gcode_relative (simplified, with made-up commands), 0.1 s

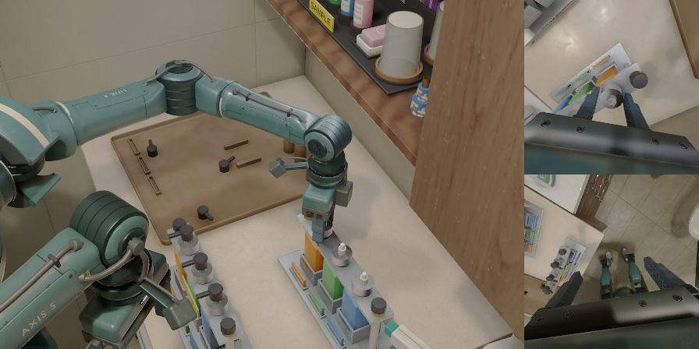R 416 -9 353, 0 0 -100, 0 -100 0, 110. L 496 454 141, 0 0 -100, -1 100 0, 43. Base. Camera 750 -380 1063, -30 67 -67, 92 39 -2

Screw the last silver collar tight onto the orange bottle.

T2 G91 G1 X0.0 Y0.0 Z0.6 A0.0 B0.0 C4.0 S51.0
